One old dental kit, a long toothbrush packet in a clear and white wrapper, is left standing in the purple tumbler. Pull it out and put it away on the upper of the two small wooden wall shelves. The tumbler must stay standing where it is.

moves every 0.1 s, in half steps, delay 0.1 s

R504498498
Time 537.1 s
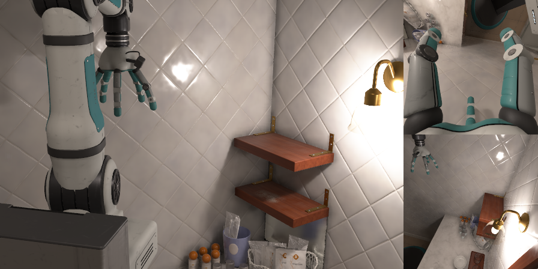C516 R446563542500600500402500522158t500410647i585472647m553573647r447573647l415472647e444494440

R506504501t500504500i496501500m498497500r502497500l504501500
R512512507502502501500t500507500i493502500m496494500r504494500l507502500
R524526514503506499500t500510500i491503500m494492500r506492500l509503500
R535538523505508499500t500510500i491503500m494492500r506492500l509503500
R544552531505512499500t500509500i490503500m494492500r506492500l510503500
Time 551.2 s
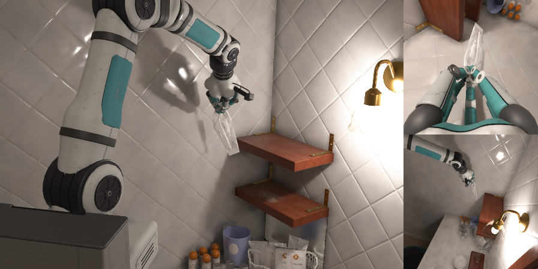C516 R516571598499578562400499501006t500491647i507497650m509507652r492509652l487500652e463501475

R553440537501476491500
R575480550500480493500
R578520549498484496500
R570542535498488496500
R561550511498492496500
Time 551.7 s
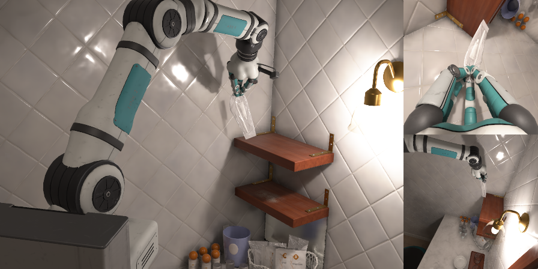C516 R533568610492580560402504482006t500490647i507497650m509507652r492509652l487500652e477512490

R557548487497494498500
R556540469
R557534460497500498500
R557532455494500499500
R556534457493502500500
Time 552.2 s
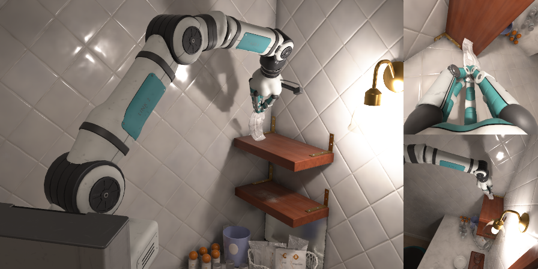C516 R548579604492582557402505479006t500490647i507497650m509507652r493509652l487500652e484518492

R555536463493502500500
R551538470493502500500
R548540475493502500500
R542542481496502500500
R537542485496504500500
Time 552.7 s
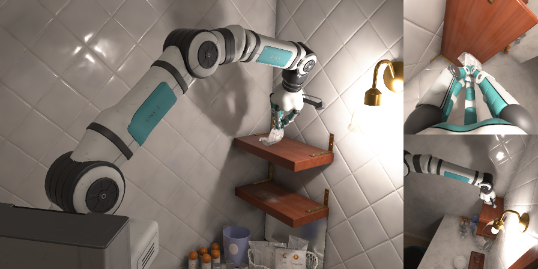C516 R563590596492585551402503480006t500490647i507497650m509507652r493508652l487499652e493525493

R531538491496504500500
R528536496496502500500
R527536498496500500500
R522532499
R517528499498502499500
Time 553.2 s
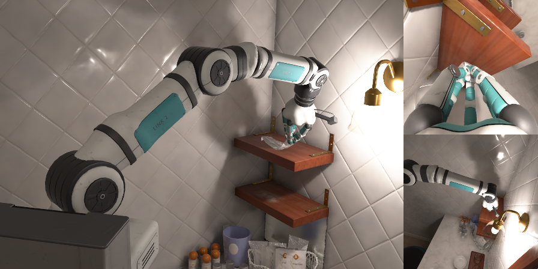C516 R572601594492588548402501482005t500490647i507497650m509507652r492508652l486499652e500535497

R512522500498502499500
R509518501498500499500
hold
hold
hold
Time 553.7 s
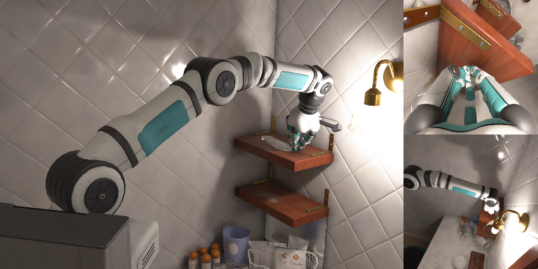C516 R575606595493588547402501482006t500490647i507497650m509507652r492508652l487499652e503541498

R497498498
hold
hold
R497498498
R494498499
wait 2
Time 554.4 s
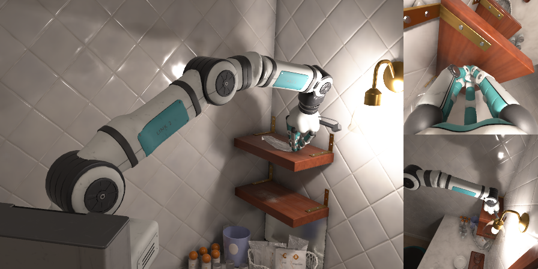C516 R575606595493588547402502482006t500490647i507497650m510507652r493508652l487499652e503540498

Rr518477483
hold
Rt500511493i481507488m483482487r515481487l524504486
Rt500490500i503500497m496500496r502500496l503498495
Rt500470500i529491499m512523497r485523497l477489496
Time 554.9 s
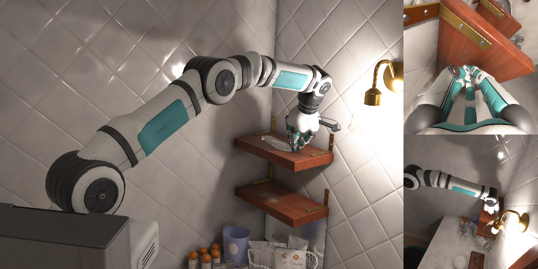C516 R575606595493588547402502482006t500490647i507497650m509507652r493508652l487499652e503540498

Rt500466500i535490498m517530496r480530496l469488496
Ri532491498m519530495r480529496l469490498
Rt500487499i523493497m513519497r487518497l481494498
Ri520494499m506508499r495508499
Ri518495500m502503500r498503500
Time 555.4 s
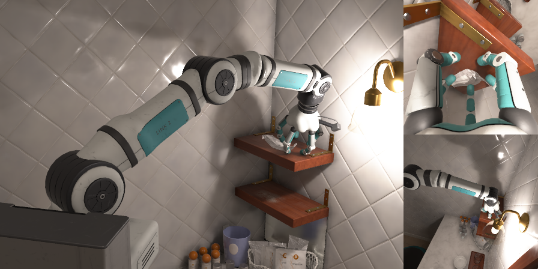C516 R575606595493588547402502482074t500454647i535488645m526536647r474536647l457486647e503540498

Ri517496501l499500500
Ri517496501
Ri516496502
Ri516496502
Ri516497503
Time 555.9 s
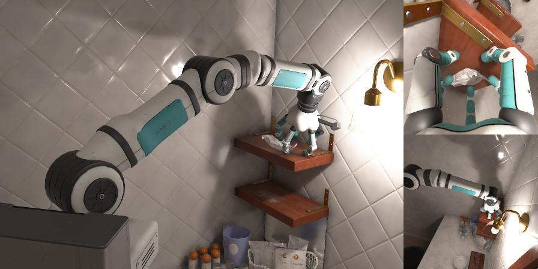C516 R575605595494588547402502482080t500452647i544485644m528539647r472539647l454485646e503540498

hold
Ri516497504
R500508496
R500504493i516497504
R500496488
R499484483i517497503
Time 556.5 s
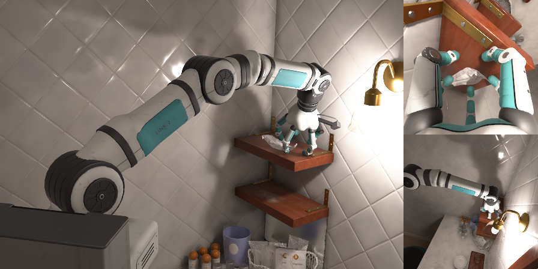C516 R575605595494588547402502482080t500452647i545485646m528539647r472539647l454485646e503540498

R495474478
R489464475i509499500
R482456475i493501499
R472452473i487502498
R463452473i488502498
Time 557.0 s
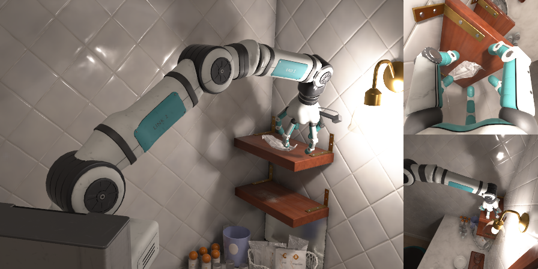C516 R573597590493588547402502483080t500452647i559483648m528539647r472539647l454485646e500532494

R452452471i492502499
R440454471
R437458473
R439464477
R449474483
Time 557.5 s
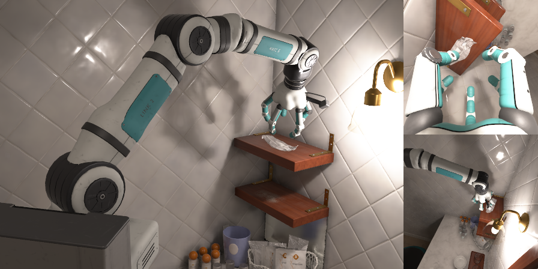C516 R558584582494588547402502483080t500452647i546485647m528539647r472539647l454485646e486514484

R465484488
R481492493
hold
hold
hold
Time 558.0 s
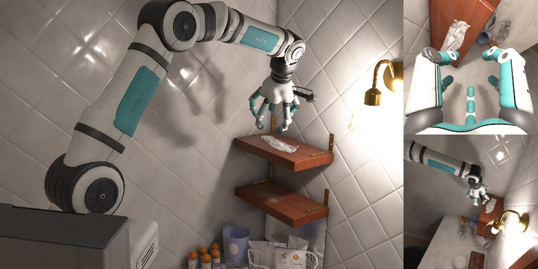C516 R552581580493588547402502483080t500452647i545485647m528539647r472539647l454485646e482510482

R498498496
hold
hold
hold
hold
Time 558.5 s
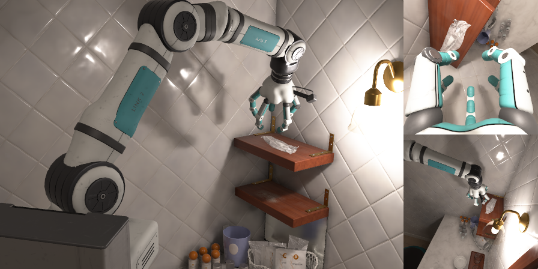C516 R552581580493588547402502482080t500452647i545485647m528539647r472539647l454485646e482510482

hold
hold
hold
hold
hold
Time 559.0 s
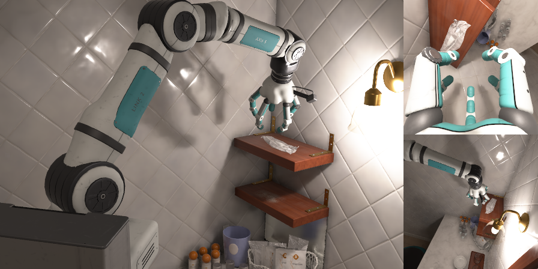C516 R552581580493588547402502482080t500452647i545485647m528539647r472539647l454485646e482510482

done
